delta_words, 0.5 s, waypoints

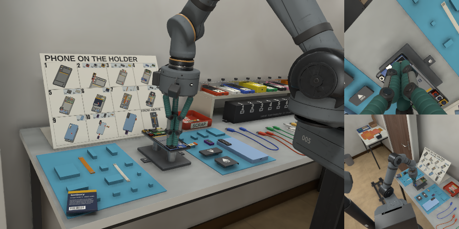R 30 310 751, -1 100 0, -83 -1 -56, 2. Base. Camera 390, 3 30 95, 100 -10 0

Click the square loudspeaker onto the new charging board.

R down 22 tipaway 0 close 2 B500500500
